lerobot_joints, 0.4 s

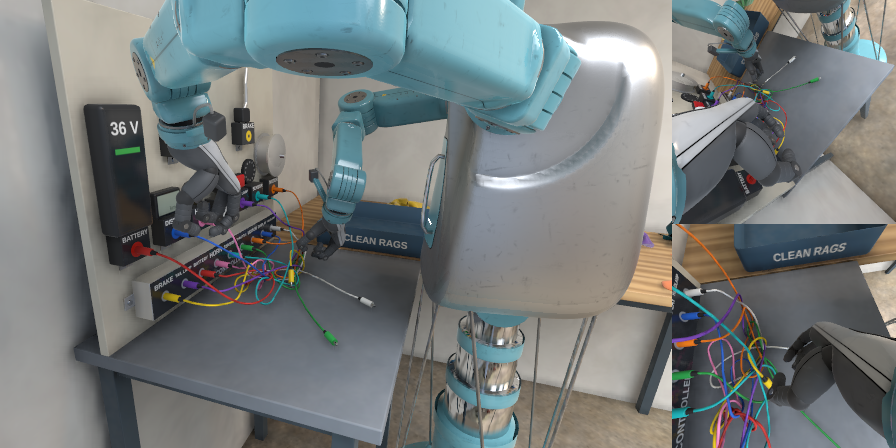R joints 88 4 -119 104 -119 86 66, 416 -41 85, 69 18 -70, -39 -73 -56, 12, tips 18 28 106, 17 66 107, 7 43 74. L joints 114 66 -113 107 109 -67 -66, 438 313 241, 18 28 -94, 13 94 31, 13, tips 18 -28 106, 18 -66 108, 6 -44 74. Torso joints 338. Base. Camera 119 744 429, 27 -92 -30, -96 -29 4
{"right_j1.pos": 88.3, "right_j2.pos": 3.5, "right_j3.pos": -119.0, "right_j4.pos": 103.9, "right_j5.pos": -118.5, "right_j6.pos": 86.4, "right_j7.pos": 66.1, "right_grip.pos": 12, "right_thumb_x.pos": 17.5, "right_thumb_y.pos": 27.9, "right_thumb_z.pos": 106.3, "right_index_x.pos": 17.4, "right_index_y.pos": 66.0, "right_index_z.pos": 107.4, "right_middle_x.pos": 6.6, "right_middle_y.pos": 43.1, "right_middle_z.pos": 74.0, "left_j1.pos": 114.2, "left_j2.pos": 66.2, "left_j3.pos": -112.6, "left_j4.pos": 107.2, "left_j5.pos": 109.2, "left_j6.pos": -67.1, "left_j7.pos": -66.5, "left_grip.pos": 13, "left_thumb_x.pos": 17.6, "left_thumb_y.pos": -27.5, "left_thumb_z.pos": 106.5, "left_index_x.pos": 17.6, "left_index_y.pos": -66.4, "left_index_z.pos": 107.7, "left_middle_x.pos": 6.4, "left_middle_y.pos": -43.7, "left_middle_z.pos": 74.4, "t1.pos": 338.4, "forward.pos": 0.0, "left.pos": 0.0, "turn_left.pos": 0.0}

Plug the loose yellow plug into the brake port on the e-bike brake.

{"right_j1.pos": 82.2, "right_j2.pos": 7.1, "right_j3.pos": -120.5, "right_j4.pos": 108.4, "right_j5.pos": -135.7, "right_j6.pos": 87.1, "right_j7.pos": 61.7, "right_grip.pos": 12, "right_thumb_x.pos": 17.5, "right_thumb_y.pos": 28.0, "right_thumb_z.pos": 106.3, "right_index_x.pos": 17.3, "right_index_y.pos": 65.7, "right_index_z.pos": 107.5, "right_middle_x.pos": 6.6, "right_middle_y.pos": 43.3, "right_middle_z.pos": 73.7, "left_j1.pos": 114.3, "left_j2.pos": 66.2, "left_j3.pos": -112.6, "left_j4.pos": 107.2, "left_j5.pos": 109.2, "left_j6.pos": -67.2, "left_j7.pos": -66.5, "left_grip.pos": 13, "left_thumb_x.pos": 17.6, "left_thumb_y.pos": -27.9, "left_thumb_z.pos": 106.3, "left_index_x.pos": 17.7, "left_index_y.pos": -66.6, "left_index_z.pos": 107.5, "left_middle_x.pos": 6.4, "left_middle_y.pos": -43.8, "left_middle_z.pos": 74.5, "t1.pos": 337.5, "forward.pos": 0.0, "left.pos": 0.0, "turn_left.pos": 0.0}
